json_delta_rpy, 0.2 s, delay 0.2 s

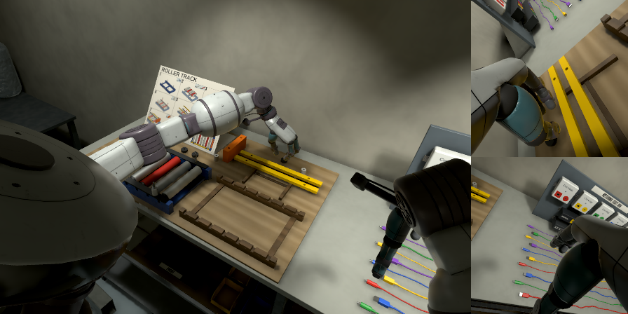R 635 -256 320, 0 0 -100, 100 0 0, 119, tips 21 -14 152, 30 130 154, 6 130 155. L 982 266 99, 22 6 -97, -30 96 0, 24, tips 21 -36 153, 30 -80 155, 6 -81 155. Base. Camera 128 -288 795, 59 56 -59, 72 -70 6

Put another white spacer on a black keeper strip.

{"left": {"position": {"x": 19.3, "y": -28.2, "z": -11.5}, "rotation": {"roll": 0.0, "pitch": -0.2, "yaw": 4.3}}}
